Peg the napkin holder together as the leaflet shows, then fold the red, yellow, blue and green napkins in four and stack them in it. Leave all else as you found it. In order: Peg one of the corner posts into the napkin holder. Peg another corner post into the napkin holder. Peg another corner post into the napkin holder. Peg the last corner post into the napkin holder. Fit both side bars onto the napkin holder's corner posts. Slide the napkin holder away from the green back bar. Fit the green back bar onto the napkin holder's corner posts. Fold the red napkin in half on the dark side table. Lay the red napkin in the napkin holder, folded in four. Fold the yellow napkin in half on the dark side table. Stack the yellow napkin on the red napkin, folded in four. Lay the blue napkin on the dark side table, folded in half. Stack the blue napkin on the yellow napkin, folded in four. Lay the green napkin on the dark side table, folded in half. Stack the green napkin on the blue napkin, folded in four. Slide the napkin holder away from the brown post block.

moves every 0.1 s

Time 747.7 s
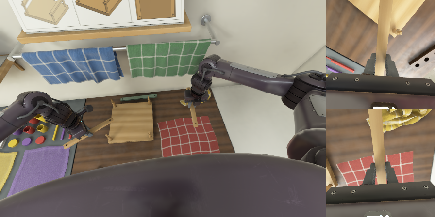C561 R539663343500600506600500506021e598574299 L409663304505600503561500421021e375578237 E492560

R473499495e481497514 L508499511500487500500e504502516
R474499495e480499512 L508499511500487500500e504501516
R474499495500499500500 L508499511500487500500e504501516
R473500495 L508499511500487500500e504501516
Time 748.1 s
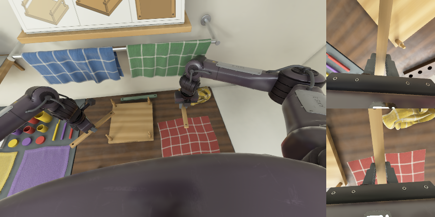C561 R529663341500600505600500506021e590574304 L411664309504600504574500433021e376578243 E492560

R472499495e477499511 L509499511500487500500e505500517
R473499496e476494512 L508499512500486500500e505499517
R473499496e476497511 L508499511500486500500e505499516
R474499495e476501508 L508499510500487500500e505499516
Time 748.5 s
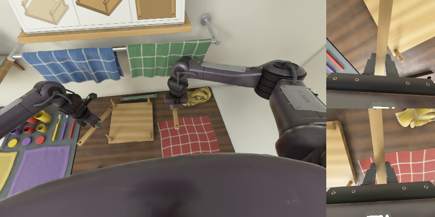C561 R515663339500600505600500507021e580573309 L415664315503600504588499452021e378577249 E492560

R474499495 L508499511501487500500e506498516
R474499495 L508499511501487500500e506498516
R474500495 L508499511500487500500e507501516
R473499495 L509499512500487500500e508501517
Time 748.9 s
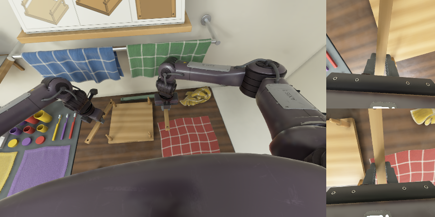C561 R503663338500600505600500507021e570574311 L418664320502600505596499471021e380576255 E492560

R472499495 L509499512500487500500e508499517
R473499495 L508499511500487501500e509500516
R474499495 L508499511500487501500e509499516
R474499495 L508499510500487500500e508497516
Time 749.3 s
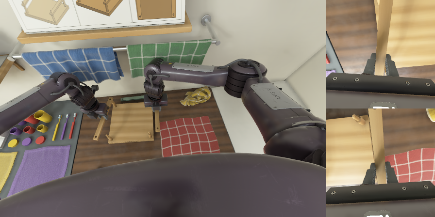C561 R490664336500600505600500507021e558575312 L422664325501600505600500491021e384576261 E492560

R475500496 L508499509500487500500e508499514
R480502497 L507501508501490500500
R487505497 L505504506501493500500
R494508497 L504506503500496500500
